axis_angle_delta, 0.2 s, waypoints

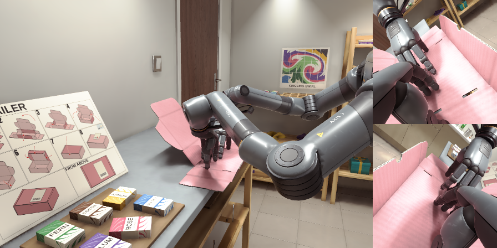R 562 -50 876, 1 3 -100, 2 100 3, 96, tips 17 -12 121, 29 106 123, 6 107 124, -18 107 121. L 554 101 889, 0 0 -100, -16 99 0, 56, tips 17 -11 123, 27 -83 125, 6 -83 124, -16 -82 121. Base. Camera 209 938 1240, 45 -86 -24, -89 -46 -1

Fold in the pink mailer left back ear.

right position: -0.1 -0.1 -1.1; rotation: -0.36 0.93 -0.03 0.8; gripper: 8.7; thumb: 0.2 0.4 0.1; index: 0.0 0.0 0.0; middle: 0.0 -0.4 0.2; ring: 0.0 0.0 0.0
left position: 1.8 -1.0 -0.7; rotation: -0.95 -0.29 0.11 0.1; gripper: 5.6; thumb: 0.0 0.0 0.0; index: 0.0 0.0 0.0; middle: 0.0 0.0 0.0; ring: 0.0 -0.1 0.0
